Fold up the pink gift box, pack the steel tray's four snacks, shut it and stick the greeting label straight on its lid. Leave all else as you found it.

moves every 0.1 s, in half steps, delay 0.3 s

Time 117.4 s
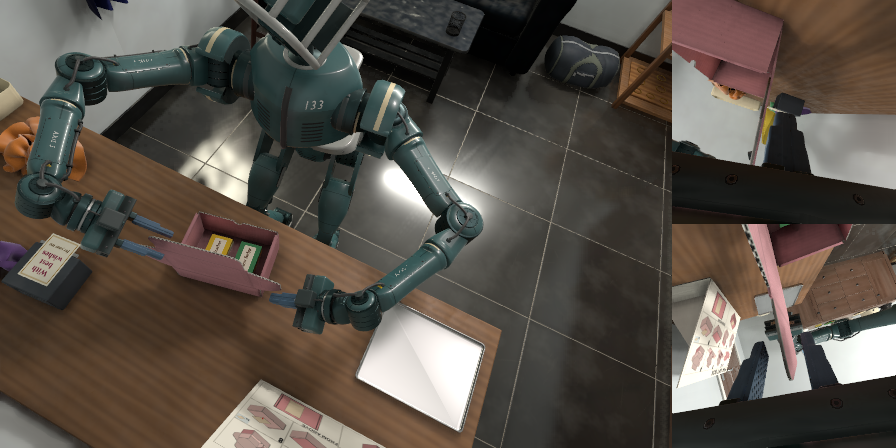C560 R435678333585550484524489596035e384654416 L487708320418550527476511404000e589682355

hold
hold
hold
hold
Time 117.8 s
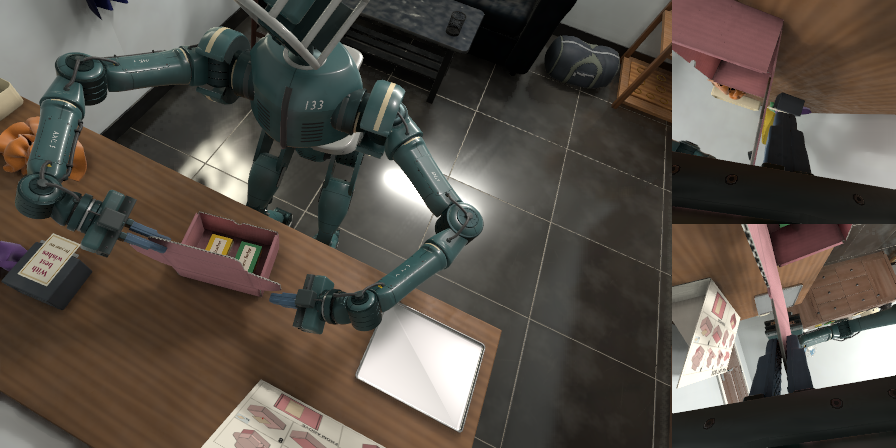C560 R435678333585550484524489596003e384654416 L487708320418550527476511404000e589682355

L493500509
L489500517500500500514
L494498523500500500511
L498496526500500500529
L494496527
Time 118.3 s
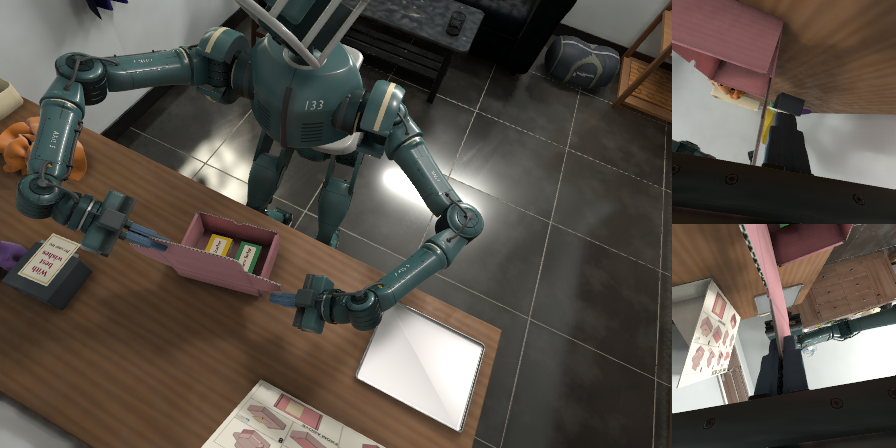C560 R435678333585550484524489596002e384654416 L487708321418550527476511404000e589682355

L490496527500500500535
L482496527e498492498
L474496528500502502526e496490496
L464498527e485496491
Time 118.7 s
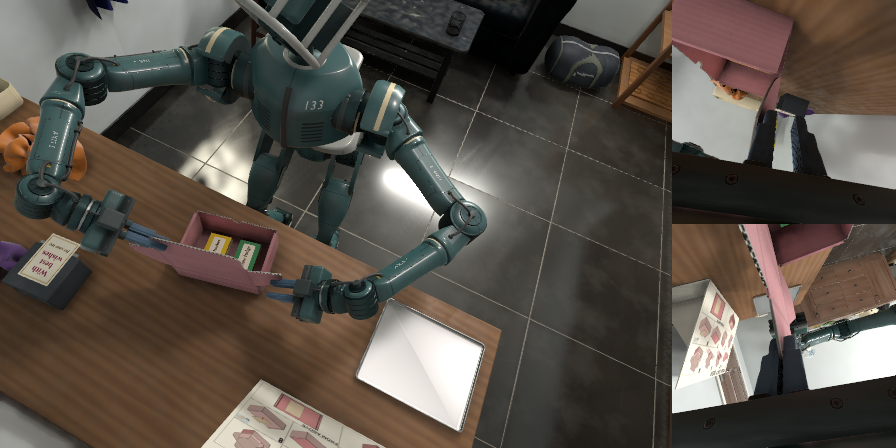C560 R435678334585550486523488597002e384655416 L486708326418550526476511404021e591682356

L458498523
L453498522
L453500516
L455500511
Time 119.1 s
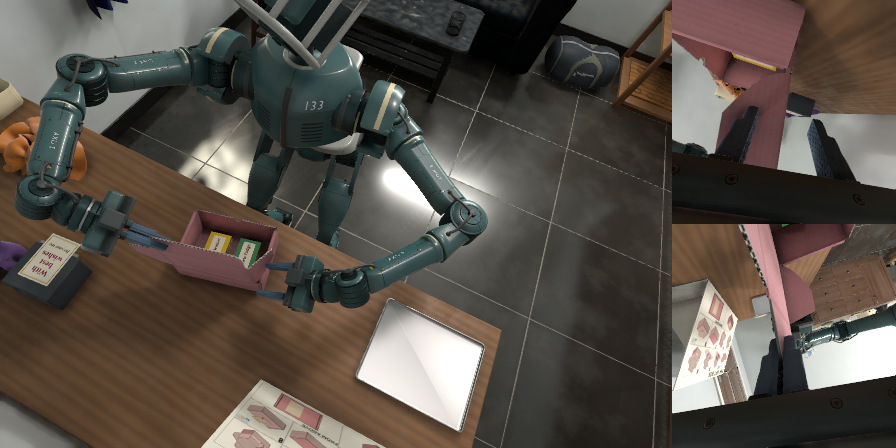C560 R435678334585550486523488597002e384654416 L479707332417550527475511404056e589681355

L461500509500498500488
L468500504
L478500500500500500469
L488500495
